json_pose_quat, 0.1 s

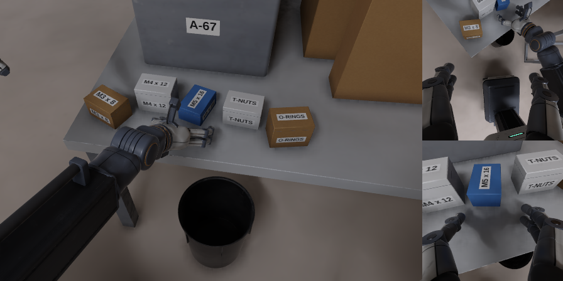R 771 101 593, 74 28 -61, 36 -93 0, 98, tips 0 -58 145, 12 57 146, -12 57 146. L 504 262 874, 27 -21 -94, -9 -98 20, 126, tips 0 75 145, 12 -74 147, -12 -74 147. Camera 433 -297 1193, 45 43 -78, 69 -73 0
{"right": {"position": [0.771, 0.101, 0.593], "rotation": [0.079, -0.883, -0.164, -0.432], "gripper": 0.098, "thumb": [0.000, -0.058, 0.145], "index": [0.012, 0.057, 0.146], "middle": [-0.012, 0.057, 0.146]}, "left": {"position": [0.504, 0.262, 0.874], "rotation": [0.104, 0.984, -0.032, 0.139], "gripper": 0.126, "thumb": [0.000, 0.075, 0.145], "index": [0.012, -0.074, 0.147], "middle": [-0.012, -0.074, 0.147]}}

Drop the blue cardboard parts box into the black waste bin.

{"right": {"position": [0.779, 0.107, 0.593], "rotation": [0.098, -0.877, -0.189, -0.430], "gripper": 0.087, "thumb": [0.000, -0.052, 0.145], "index": [0.012, 0.052, 0.146], "middle": [-0.012, 0.052, 0.146]}, "left": {"position": [0.504, 0.261, 0.874]}}
